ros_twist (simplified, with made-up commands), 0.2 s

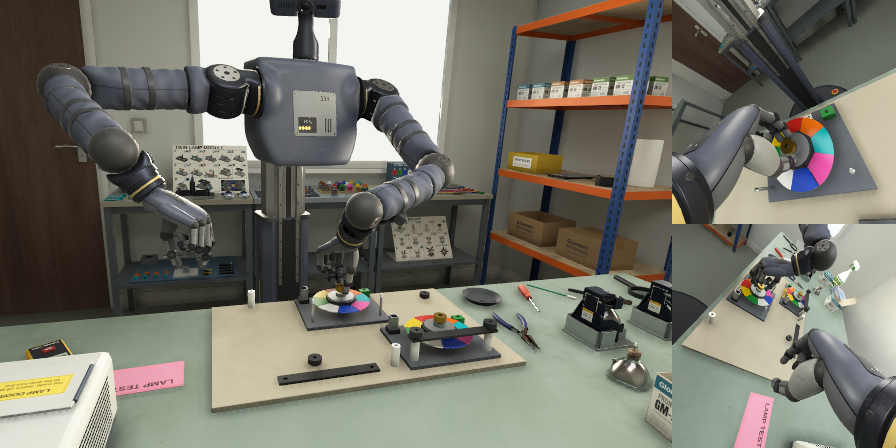R 401 -376 188, 0 0 -100, 34 94 0, 14, tips 15 27 124, 15 68 125, 6 44 74, -10 40 66, -21 39 60. L 371 -45 78, 0 0 -100, 100 -1 0, 27, tips 16 -26 125, 24 -68 125, 7 -68 125, -10 -40 66, -21 -39 59. Base. Camera 1148 -489 444, -85 47 -24, 47 88 3

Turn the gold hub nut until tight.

right_twist: {linear: {x: 0.000, y: 0.000, z: 0.000}, angular: {x: 0.00, y: 0.00, z: 0.00}}
right_gripper: {position: 0.014}
right_thumb: {thumb_x: 0.000, thumb_y: 0.000, thumb_z: 0.000}
right_index: {index_x: 0.000, index_y: 0.000, index_z: 0.000}
right_middle: {middle_x: 0.000, middle_y: 0.000, middle_z: 0.000}
right_ring: {ring_x: 0.000, ring_y: 0.000, ring_z: 0.000}
right_little: {little_x: 0.000, little_y: 0.000, little_z: 0.000}
left_twist: {linear: {x: 0.000, y: 0.000, z: 0.000}, angular: {x: 0.01, y: -0.01, z: 2.19}}
left_gripper: {position: 0.027}
left_thumb: {thumb_x: 0.000, thumb_y: 0.000, thumb_z: 0.000}
left_index: {index_x: 0.000, index_y: 0.000, index_z: 0.000}
left_middle: {middle_x: 0.000, middle_y: 0.000, middle_z: 0.000}
left_ring: {ring_x: 0.000, ring_y: 0.000, ring_z: 0.000}
left_little: {little_x: 0.000, little_y: 0.000, little_z: 0.000}
cmd_vel: {linear: {x: 0.000, y: 0.000}, angular: {z: 0.00}}
